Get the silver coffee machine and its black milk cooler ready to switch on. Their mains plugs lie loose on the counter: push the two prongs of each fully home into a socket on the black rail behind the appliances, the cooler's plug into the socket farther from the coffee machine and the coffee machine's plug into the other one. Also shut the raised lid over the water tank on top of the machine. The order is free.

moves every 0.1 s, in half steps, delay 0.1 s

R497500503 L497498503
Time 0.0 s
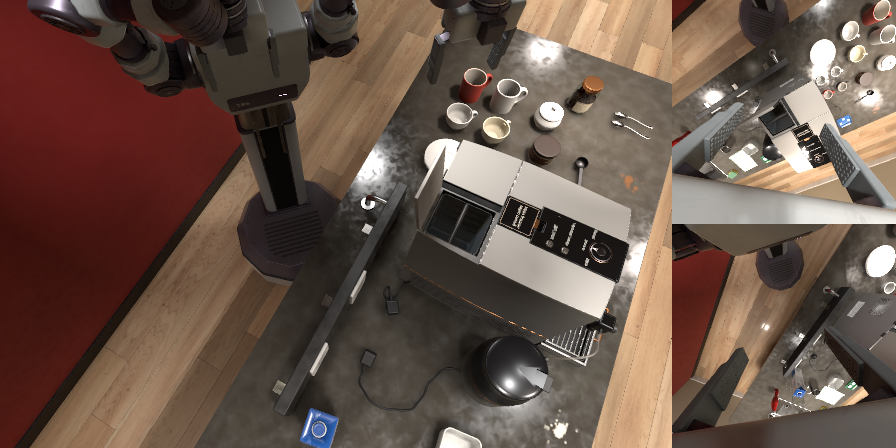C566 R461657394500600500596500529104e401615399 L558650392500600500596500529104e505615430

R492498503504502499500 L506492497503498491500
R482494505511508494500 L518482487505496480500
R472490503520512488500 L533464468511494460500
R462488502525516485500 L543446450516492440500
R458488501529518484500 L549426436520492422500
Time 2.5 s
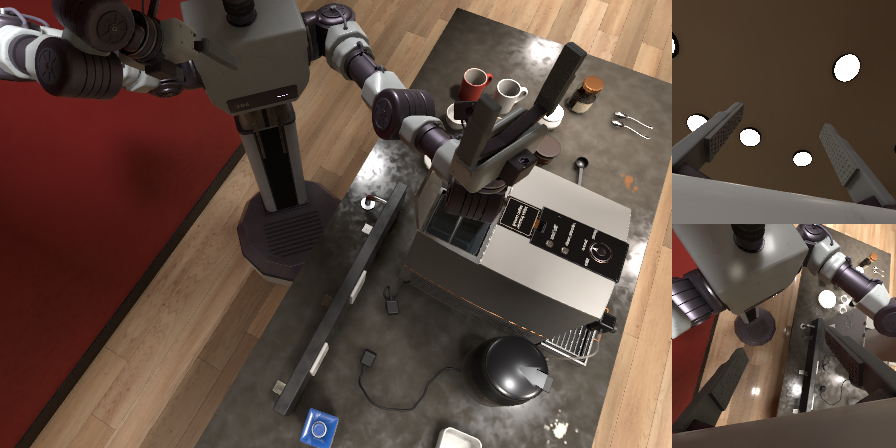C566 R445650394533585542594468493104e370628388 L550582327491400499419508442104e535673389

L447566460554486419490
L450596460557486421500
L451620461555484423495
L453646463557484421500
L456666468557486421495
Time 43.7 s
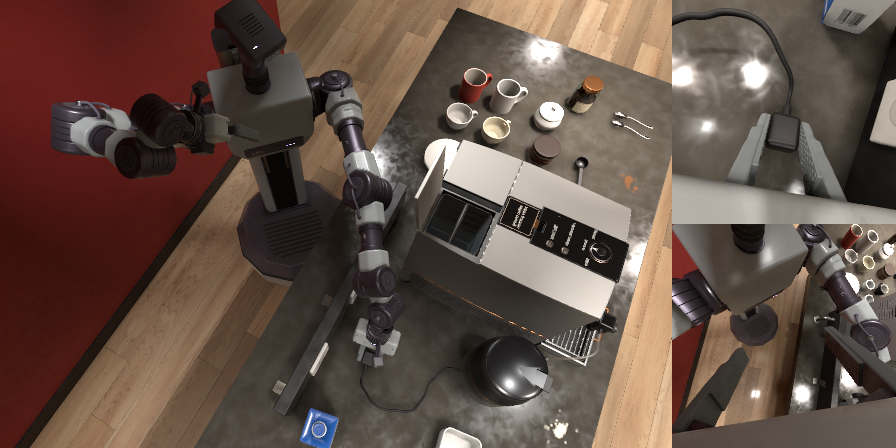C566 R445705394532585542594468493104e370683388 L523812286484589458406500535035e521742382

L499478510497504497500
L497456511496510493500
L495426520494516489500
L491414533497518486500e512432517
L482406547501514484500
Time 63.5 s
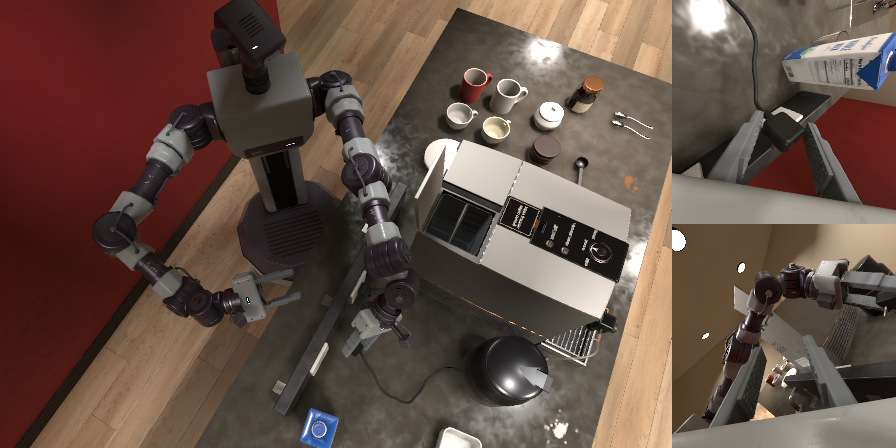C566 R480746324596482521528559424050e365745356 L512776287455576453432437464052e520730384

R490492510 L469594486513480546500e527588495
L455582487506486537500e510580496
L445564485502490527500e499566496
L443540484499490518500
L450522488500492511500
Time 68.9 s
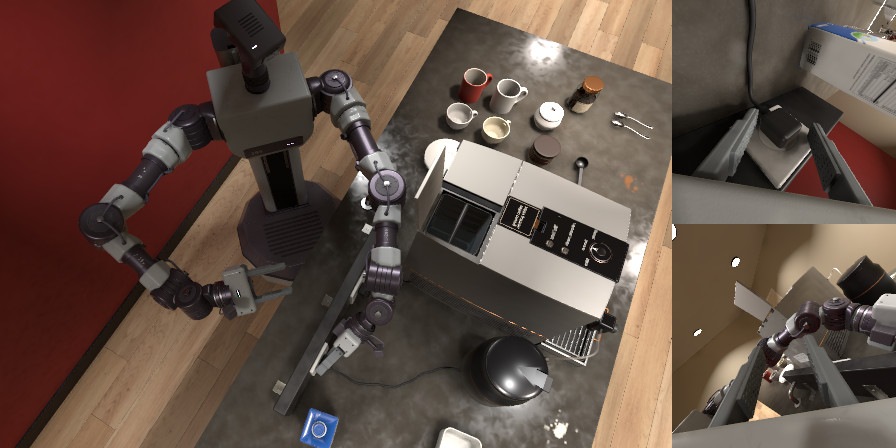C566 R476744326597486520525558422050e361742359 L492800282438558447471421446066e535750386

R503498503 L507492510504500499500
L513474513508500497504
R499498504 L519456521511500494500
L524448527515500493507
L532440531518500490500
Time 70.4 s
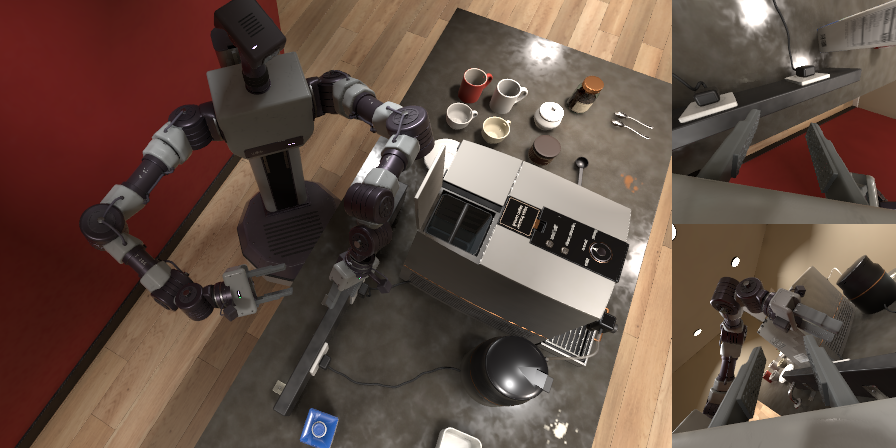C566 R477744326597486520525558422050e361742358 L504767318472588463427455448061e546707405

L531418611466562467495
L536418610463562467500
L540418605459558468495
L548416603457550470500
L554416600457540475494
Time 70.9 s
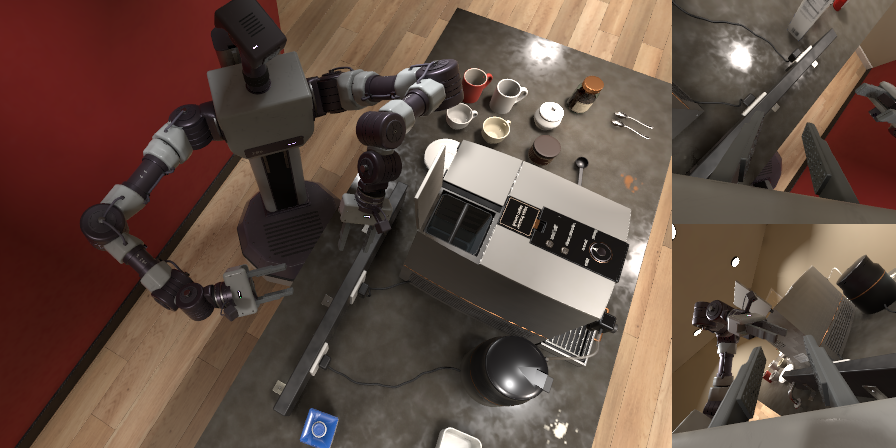C566 R477744326597486520525558422050e361742358 L512746346477583449403475504047e563698432

L561414595456530479500e566532633
L565416591455520487494e561548632
L572414587453512491500
L578414584452506492500
L585414577450500494500
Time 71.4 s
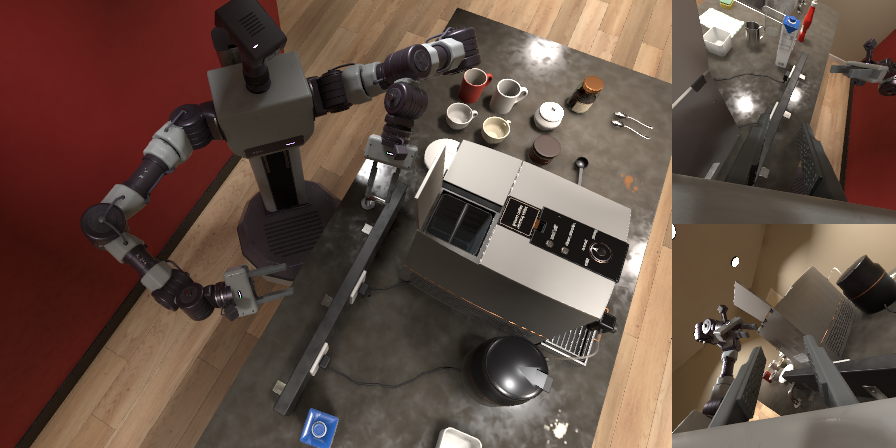C566 R477744326597486520525558422050e362742358 L525728366475566429405496530036e579707464

L590414571450494496500
L597414558448488497500e526600565
L601416545449484495500
L592428525456482494500
L577436513463484492500
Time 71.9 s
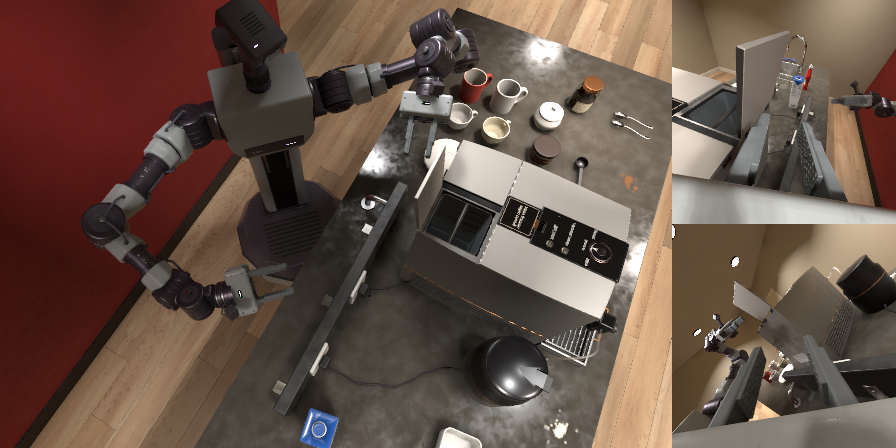C566 R477744326597486520525558422050e362742358 L549706383482529406404514523036e586729483

L555454503473488493500
L537468502482490493500
L520482503
hold
hold
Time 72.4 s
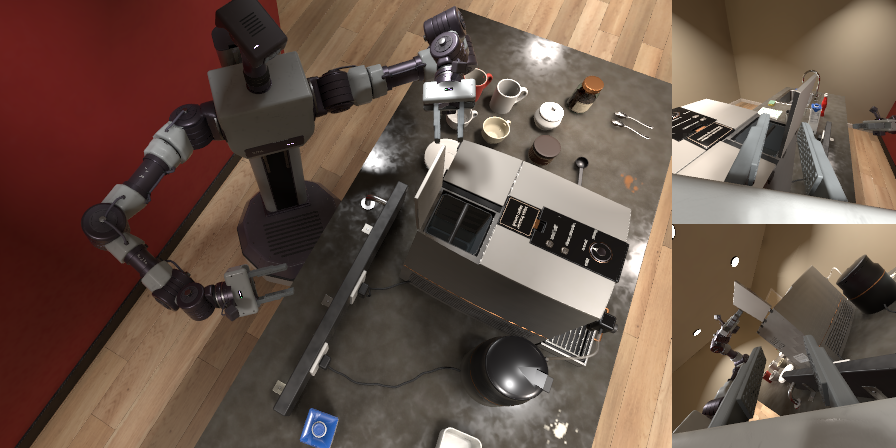C566 R477744326597486520525558422050e362742358 L562696384492509401403522510036e587736487

hold
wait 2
L497498500
L494498497
L494500494
hold
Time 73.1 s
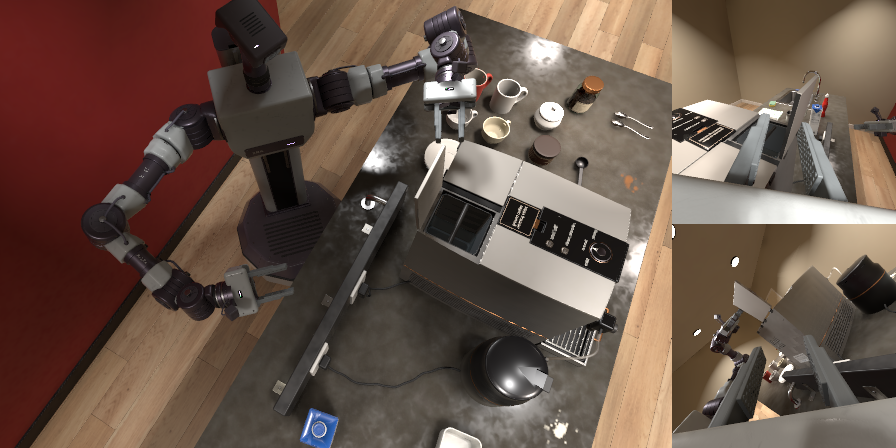C566 R477744326597486520525558422050e362742358 L562696384492509401403522510036e587736487

hold
hold
L487496487
L477494472497500500500
L465494452
L467492445500498506500
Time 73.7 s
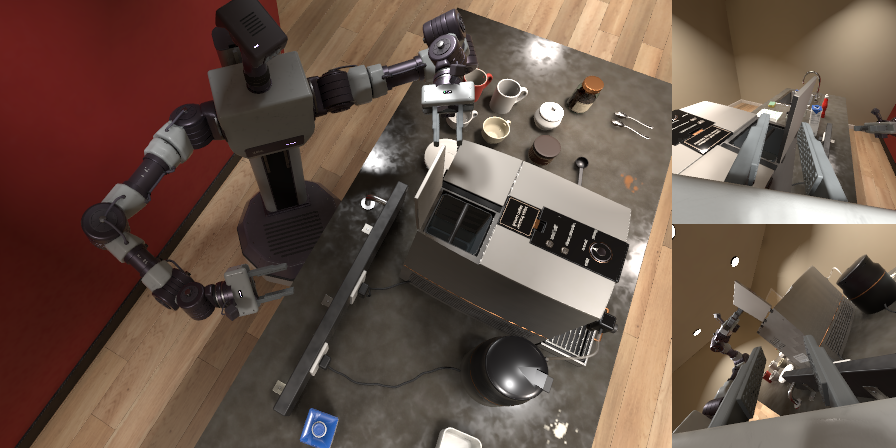C566 R477744326597486520525558422050e362742358 L561695381492509401403522510036e587734485

L488492446506496520500
L515494456513494538500
L539500465518492551500
L552504470521490556500
L558510469521486556500
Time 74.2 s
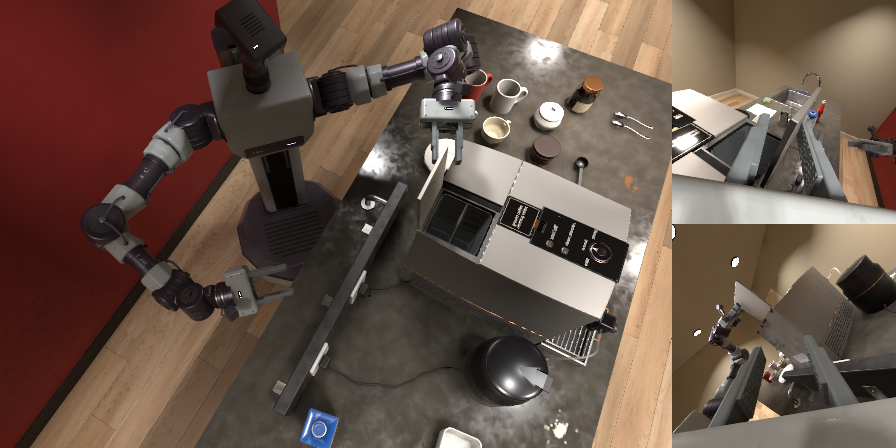C566 R477744326597486520525558422050e362742358 L559694370493513401400506508036e586726477

L555516469521486556500
L549524470521486556500e495480476
L549528472521484556500
L546532475521484553500
L545538477522482552500
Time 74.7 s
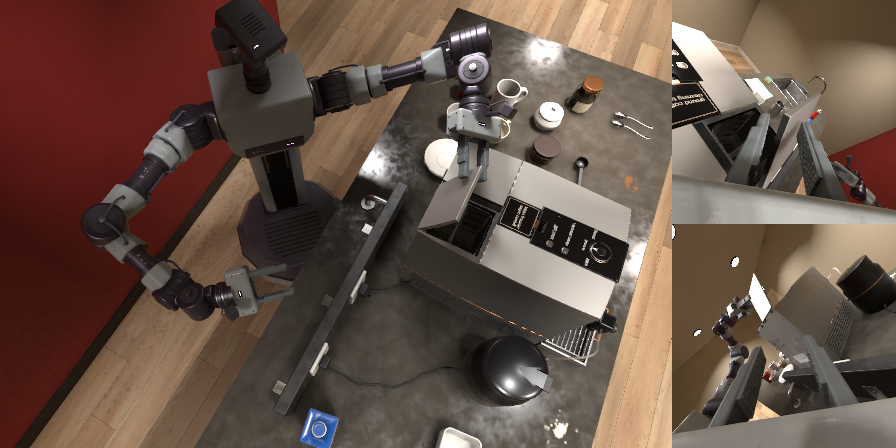C566 R477744326597486520525558422050e362742358 L574699361494528404411455492036e585722472

L544544478523482553500
L536546480523480553500
L528546485522482549500
L521544490519482544500
L517540494516484538500
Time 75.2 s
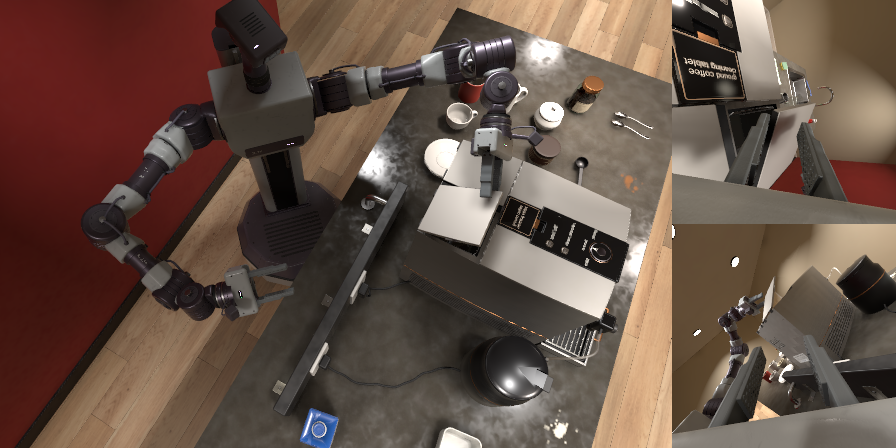C566 R477744326597486520525558422050e362742358 L584709356492541409438427472036e584719465

L513534498515486534500
L508524500513488527500
L506516503512490522500
L501508504510492518500e493484493
L503506506510492518500e491480497
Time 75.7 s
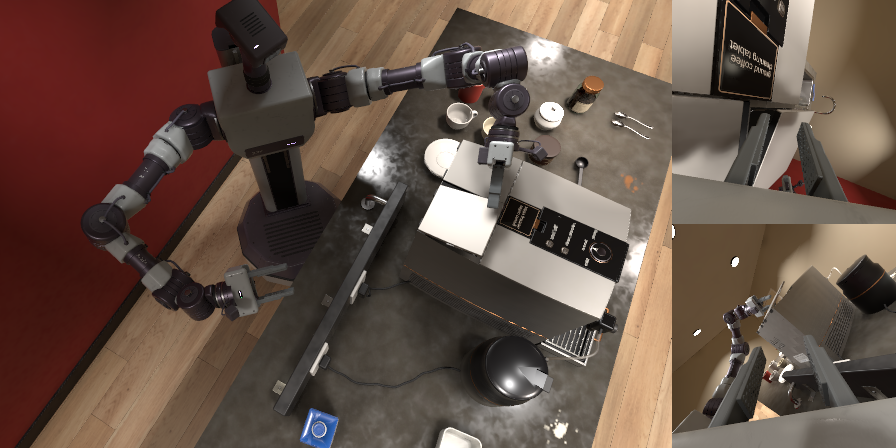C566 R477744326597486520525558422050e362742358 L588718355489550414467417455036e584719461

L502500507509492517500
L503502508509492517500
L503500511506494514500e494486497
L504500513506494511500e493486504
L507498515504494510500e493486504
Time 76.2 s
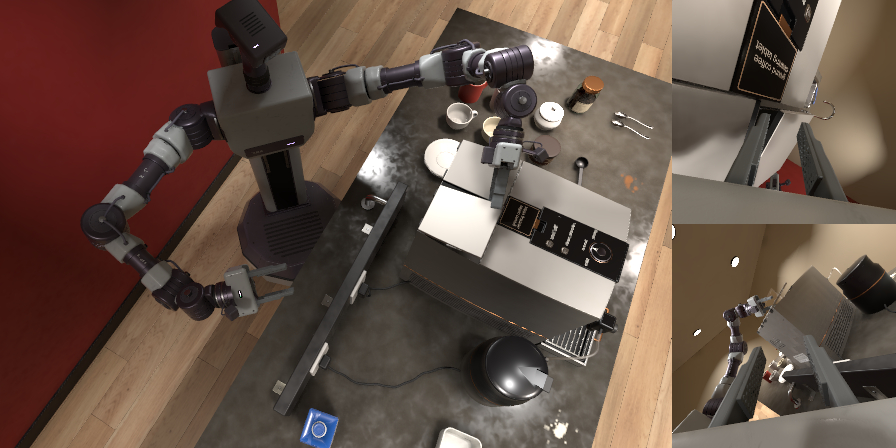C566 R477744326597486520525558422050e362742358 L589719356486555417482417448036e583715461

L507496518506496508500e493488499
L510490521504496507500e492482503
L509478525e489472506
L506458531e480460512
L499440533e473446507
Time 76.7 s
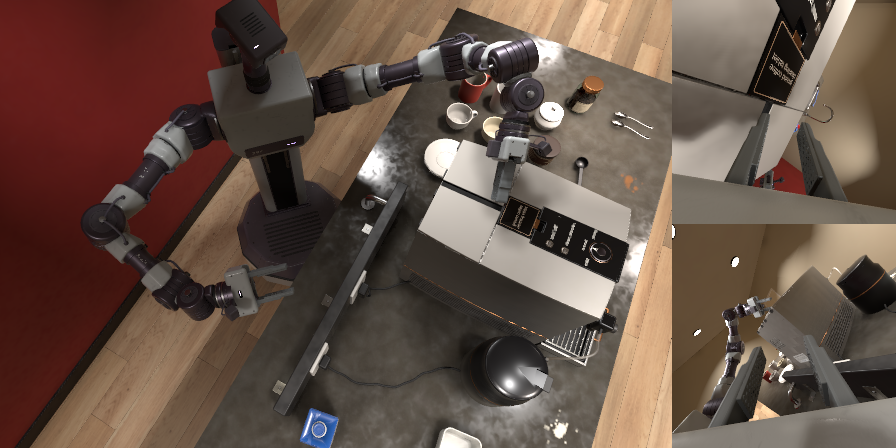C566 R477744326597486520525558422050e362742358 L592718360485557419490418444036e581711464

L489432528e467442499
L480436520e467450491
L480448512e472460489
L483464506e480470492
L490482504
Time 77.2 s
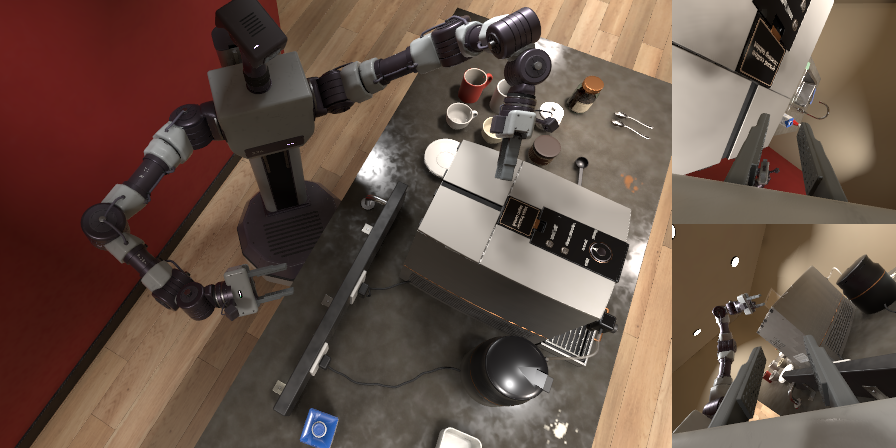C566 R477744326597486520525558422050e362742358 L591705366485556419490417445036e574700465

hold
hold
hold
hold
hold
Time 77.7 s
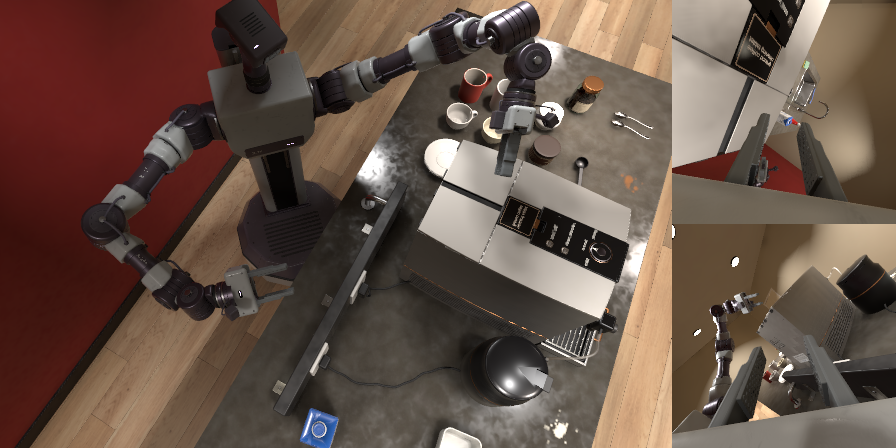C566 R477744326597486520525558422050e362742358 L589702366485557419490418444036e573698465

hold
hold
hold
hold
hold
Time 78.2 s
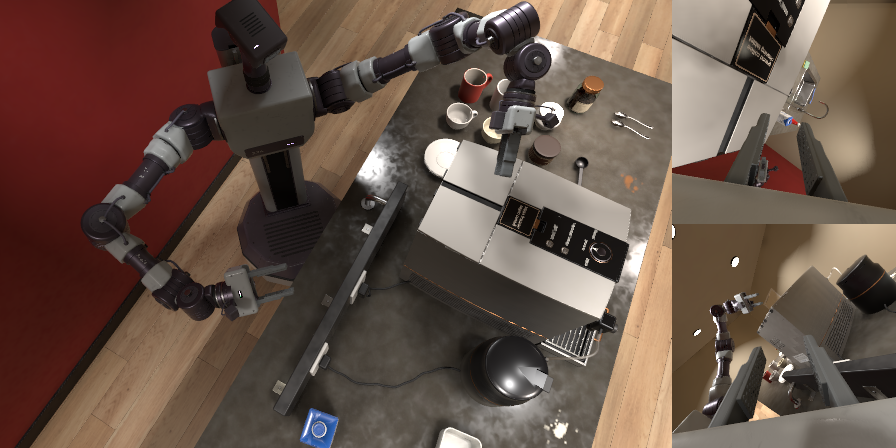C566 R477744326597486520525558422050e362742358 L589702366485557419490418444036e573698465

done
